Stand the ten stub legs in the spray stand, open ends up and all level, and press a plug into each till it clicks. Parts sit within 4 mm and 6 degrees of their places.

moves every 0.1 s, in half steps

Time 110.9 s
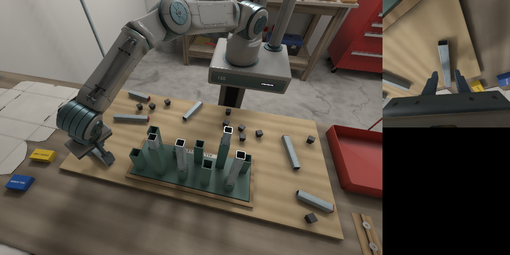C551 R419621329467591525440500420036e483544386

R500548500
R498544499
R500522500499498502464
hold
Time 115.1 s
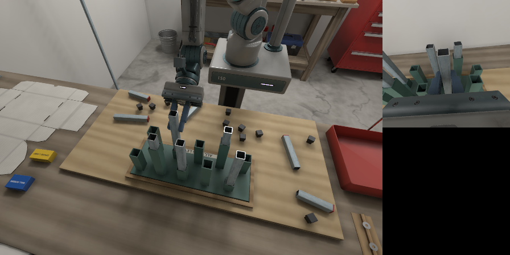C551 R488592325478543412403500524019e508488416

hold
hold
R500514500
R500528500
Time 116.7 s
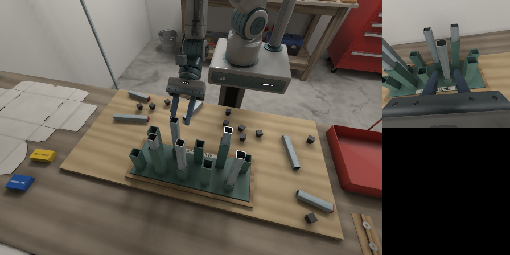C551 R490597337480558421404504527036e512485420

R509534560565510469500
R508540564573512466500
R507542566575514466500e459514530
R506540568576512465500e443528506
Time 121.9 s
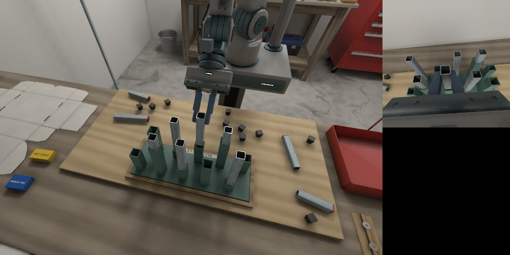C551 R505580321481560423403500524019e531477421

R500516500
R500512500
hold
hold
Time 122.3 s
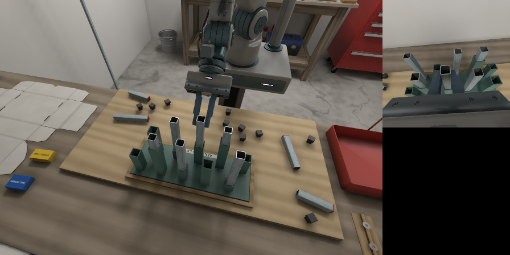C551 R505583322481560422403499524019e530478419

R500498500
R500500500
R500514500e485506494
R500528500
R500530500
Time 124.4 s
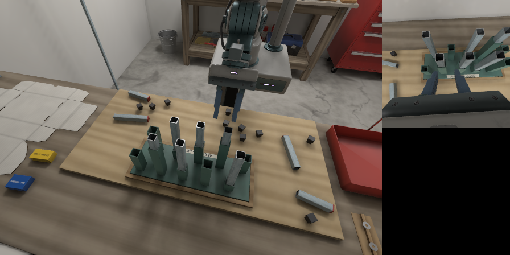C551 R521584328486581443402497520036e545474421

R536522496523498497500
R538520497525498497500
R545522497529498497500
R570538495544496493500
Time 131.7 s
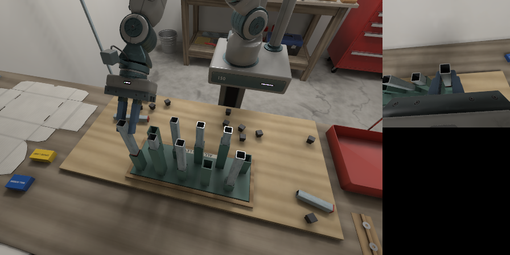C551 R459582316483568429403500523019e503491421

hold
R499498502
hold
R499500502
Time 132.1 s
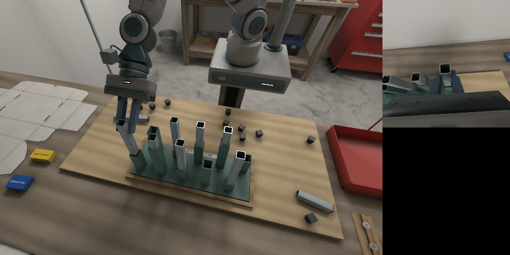C551 R458582316483568429403500523019e503491421

R499502502
R498508504500502500500
R499514502
R500514500
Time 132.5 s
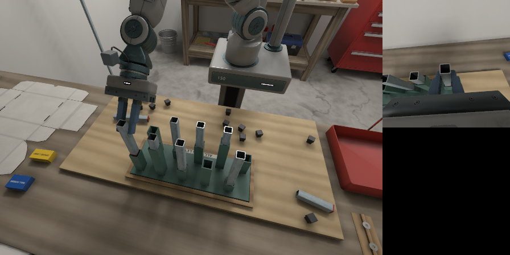C551 R458583317482568429403500524019e501491421

hold
hold
hold
R500514500
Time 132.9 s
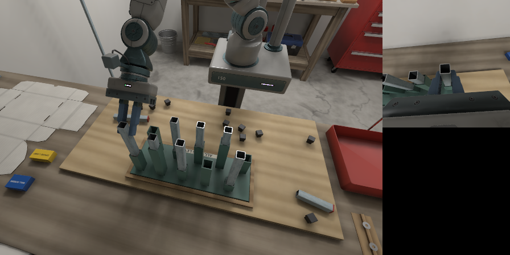C551 R458585316483568429403500524019e500492422

R500528500
R500530500
R499522502500500500516
R499512502
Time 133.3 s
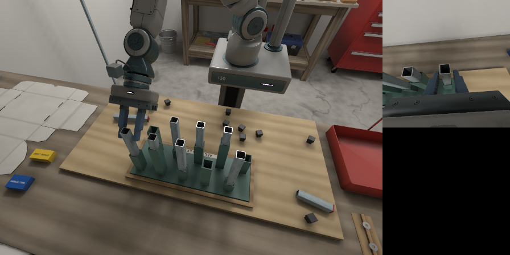C551 R458590317482568429403500524035e495496423

R500504500
hold
R502498501
R505486513
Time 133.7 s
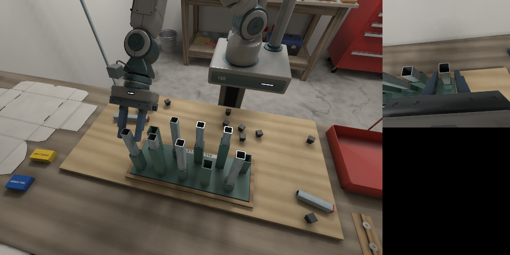C551 R458590317482568429403500524035e494496423

R507474529
R507470540503502497500
R504478543506508490500
R495500543514518478500
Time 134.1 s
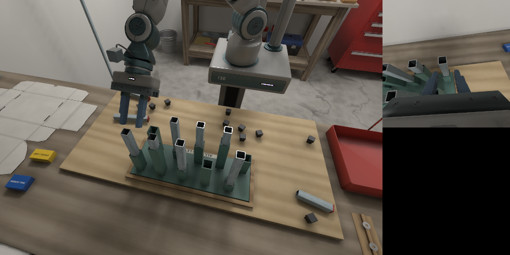C551 R459585325483571432404504528035e502490426

R484520548521526470500e558478444
R476532551527534461500e541496439
R469544563533542453500
R467550568538546446500
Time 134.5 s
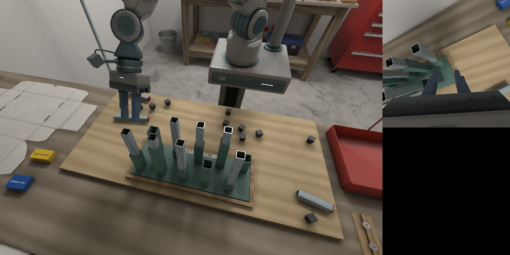C551 R454593337492587452419522554035e511488414

R464554570540548445500
R464556570540550445500
R464554570539550445500
R467552568539550445500
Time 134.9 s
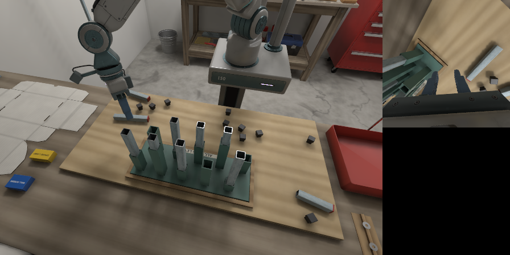C551 R446604351517596478455528585035e503499402

R466552570539548445500
R469552567538548446500
R470552566536546446500
R473548558532542450500
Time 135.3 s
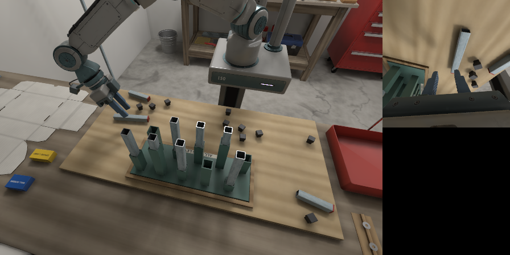C551 R439615365548587492495512599035e486521397

R478546547525532461500
R488534529516520477500
R497520512507510488500
R501508503
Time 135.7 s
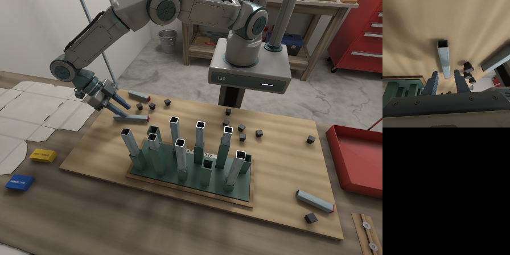C551 R437621370561579494509501600035e477537400

R500504500500500500500
hold
hold
hold
R502524501
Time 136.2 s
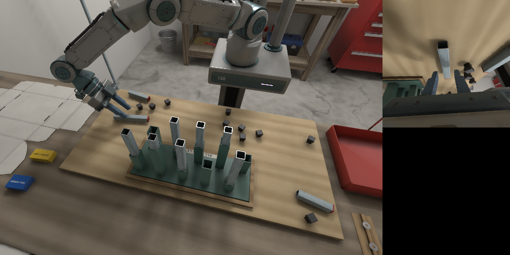C551 R437621370561579494509501600035e476537399

R503546499
R501544498
R500522500500500500465
R499506502
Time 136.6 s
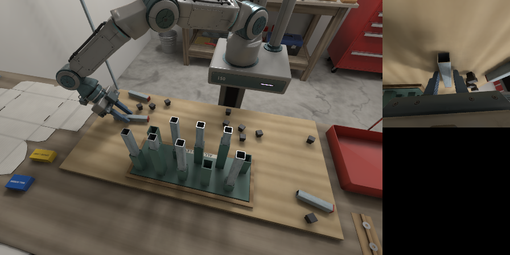C551 R437628370561579494509501600019e475542399

hold
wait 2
R500496500
R504488500501500503500
R524470495502502510500
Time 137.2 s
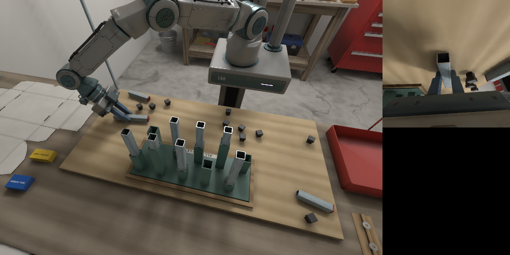C551 R437628370560580494509501600019e476540399

R548450490503502519500
R576434484505502528500
R597430480508502534500
R606430475508502538500
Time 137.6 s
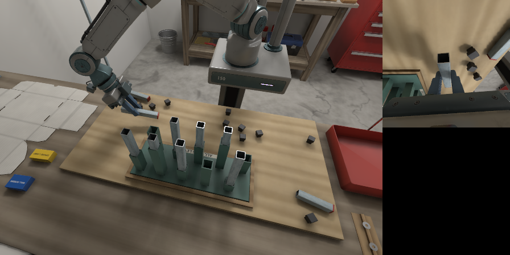C551 R451616367544590496511500599019e494513395

R609430474508502538500
R605430473508502538500
R604430470507504540500
R601430467507504540500
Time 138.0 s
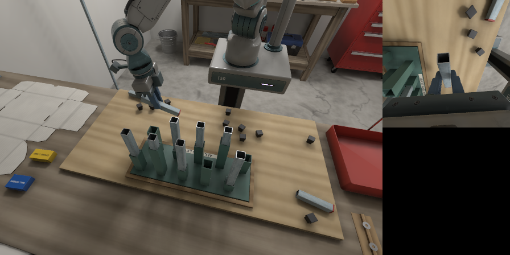C551 R474602361516599499514498599019e524490397

R598430463510504539500
R595432455510502539500
R593432450507502540500
R592430446507504540500
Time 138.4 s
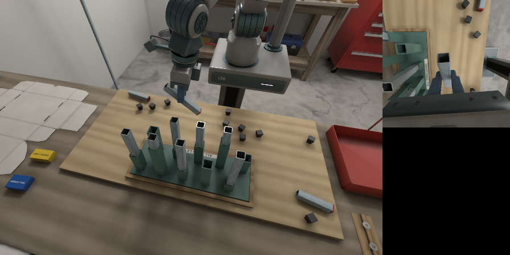C551 R491589354491599504516497599019e548480406

R589430442507504540500
R586430434507504540500
R585432432507504540500
R582436428509504541500
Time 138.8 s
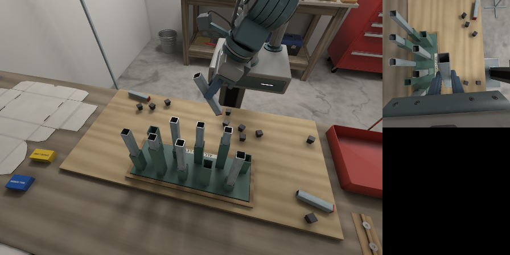C551 R512572340459591510519498598019e563479408

R579444425509504541500
R578466422507504540500
R576492423507502540500
R570538425506502537500
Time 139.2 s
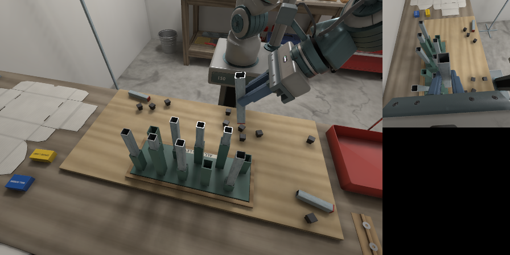C551 R529565325435574516522499597019e578488396

R561576432506502533500
R541600454505502524500
R521602476502500512500
R505574493
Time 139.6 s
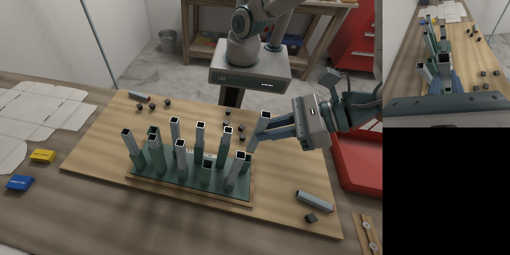C551 R539583314423561519524500597019e592506380

R498540499500500500500
R498516499
hold
hold
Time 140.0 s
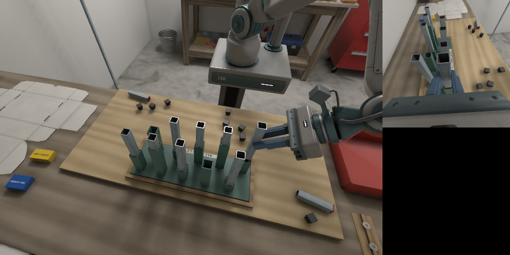C551 R539589314423561519524500597019e593509378

R499498502
hold
R500502500
R500508500498498499500
R500514500
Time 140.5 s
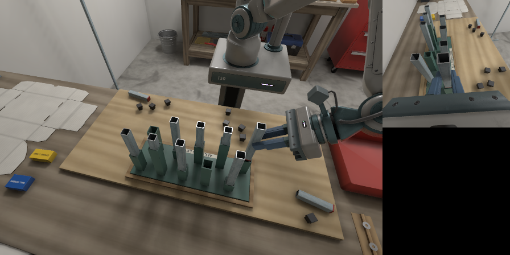C551 R539590314423561518523500597019e593509378

R499516502
R499512502
hold
hold
hold
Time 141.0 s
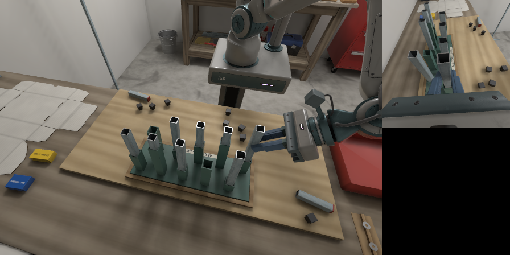C551 R539592314423561518523501597019e593509378

R500514500
R500528500
R500530500
R500522500500500500516
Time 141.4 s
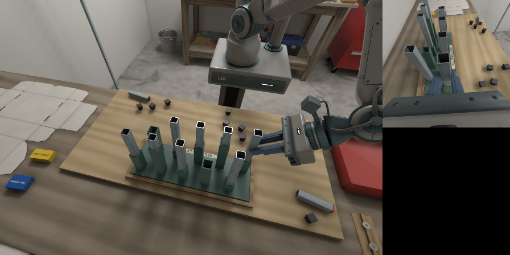C551 R539596314423561518523500597019e594512376

R499512502
hold
hold
R503498499
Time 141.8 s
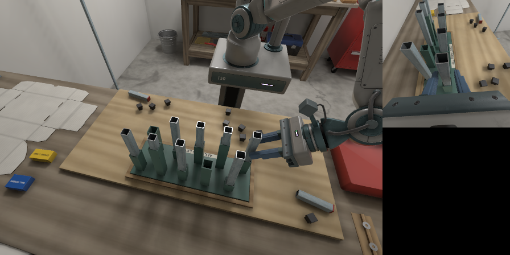C551 R539598314423561518523501597035e594513376

R517486496
R532476492
R540476488500502496500
R543486486496502490500
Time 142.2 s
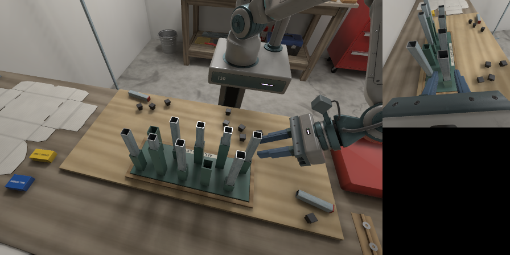C551 R544594313424562518524501597035e595512377

R549510477489506474500
R557532472484508456500
R560550467478512443500
R564556462476512438500
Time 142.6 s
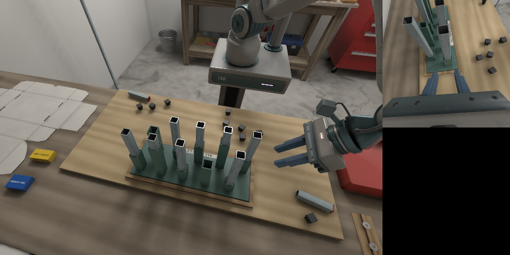C551 R556600307445582514530503595035e589509376

R566558461474512437500
R569558460473512435500
R569558460473512435500
R568556461475512435500
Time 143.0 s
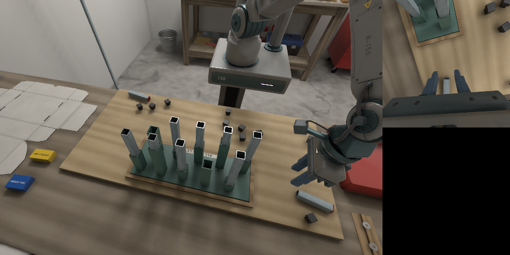C551 R570611299488599501540504592035e577507373

R566554463475512440500
R555546467478512445500
R537532479486508461500
R518516488491504479500
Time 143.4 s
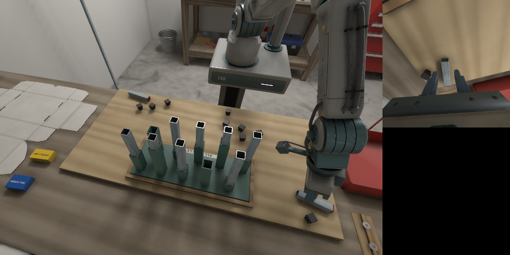C551 R581621293524596487547500588035e563509369

R509506495495502491500
hold
R500502500
hold
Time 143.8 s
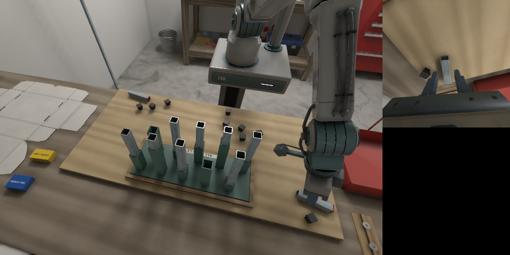C551 R583621292528595485548500588035e561509368

hold
hold
R500526500500498500500
R500548500
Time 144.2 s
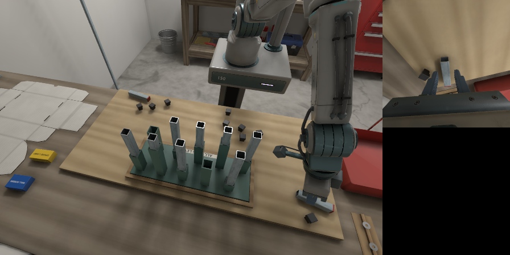C551 R583625292528595485548500588035e560510367

R500544500
R498522499500500500464
hold
hold
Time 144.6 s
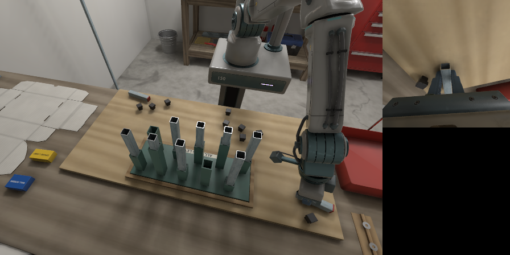C551 R583629292528595485547500588019e560514365

hold
R497500501
R491494501499498502500
R480480500498494506500
R454452500493486517500
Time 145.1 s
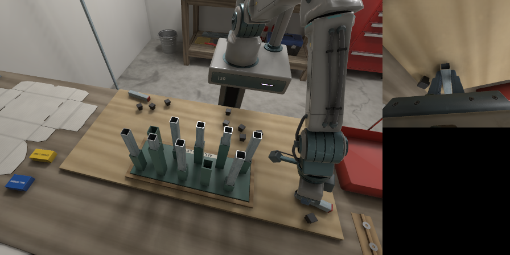C551 R581628292526595485546501589019e560513366

R432424502489478526500
R414402503484472532500
R405394504485470535500
R403392505484468537500
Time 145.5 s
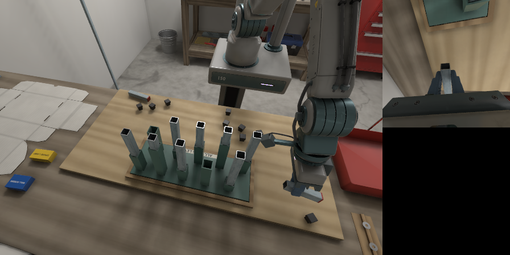C551 R564609292509597478526519595019e561500376

R402392506484468539500
R403392509484468539500
R403392514484470537500
R404392516484470537500
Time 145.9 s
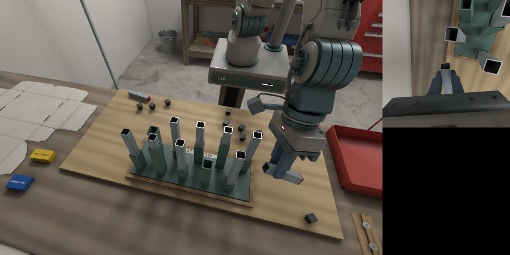C551 R544587294489594466497534594019e560489389

R406394517484470537500
R408402522484468537500
R409416527484468537500
R411442530484470539500
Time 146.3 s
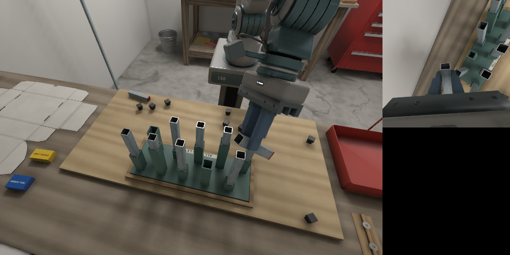C551 R524566298475584451466539585019e556480404

R413470533484470539500
R415490536484468537500
R414496540484468537500
R416498545484470537500
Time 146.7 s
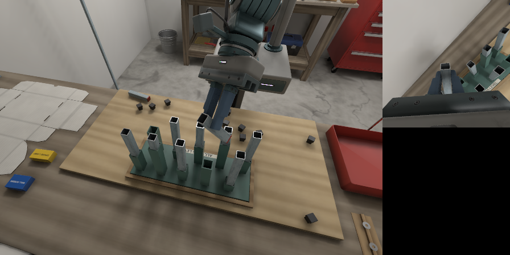C551 R508562304468571437440536572019e553476413

R420498546484470537500
R419498548484468537500
R419498553483468536500
R420500555483468536500
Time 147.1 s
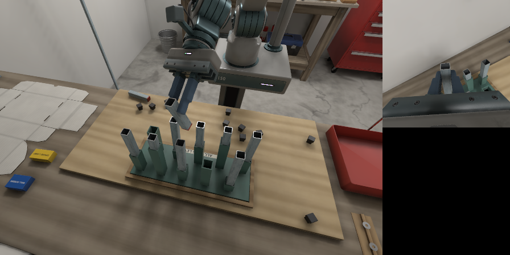C551 R488562316468551420416523549019e548476416

R425502555485470535500e467510475
R430516553486472533500
R439536548486474529500
R456564532489482521500
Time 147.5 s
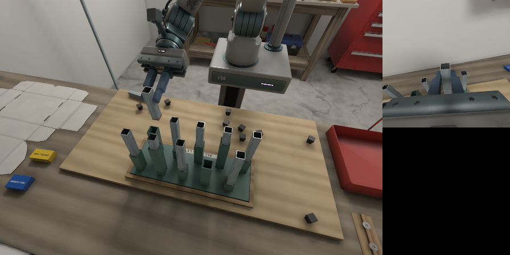C551 R474566327475535410404505528019e539479408

R476578516495490513500
R491564505
R499538502
R501516503
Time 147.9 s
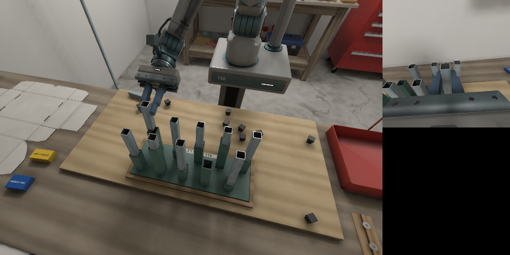C551 R470578329477531408403500524019e531487396

hold
hold
hold
R500504500
R500510500
